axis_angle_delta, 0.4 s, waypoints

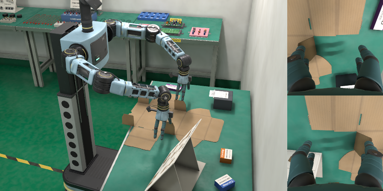R 581 -238 85, -1 -3 -100, 1 100 -3, 112, tips 19 -65 131, 19 77 126, -19 77 125, -19 -65 131. L 584 166 85, 0 3 -100, 1 100 3, 112, tips 19 65 131, 19 -78 125, -19 -78 125, -19 65 131. Base. Camera 1017 -1606 1193, -31 79 -53, 94 35 -2

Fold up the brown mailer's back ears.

right position: -0.2 5.5 -2.4; rotation: -1.00 0.02 0.04 1.1; gripper: 3.0; thumb: 0.0 3.6 0.3; index: 0.0 -6.6 0.5; middle: 0.0 -6.5 0.6; ring: 0.0 5.5 0.0
left position: -0.2 -5.5 -2.4; rotation: 0.99 -0.15 -0.06 1.1; gripper: 3.0; thumb: 0.0 -3.7 0.3; index: 0.0 6.6 0.6; middle: 0.0 6.6 0.7; ring: 0.0 -5.5 -0.1
base: 0.0 0.0 0.0
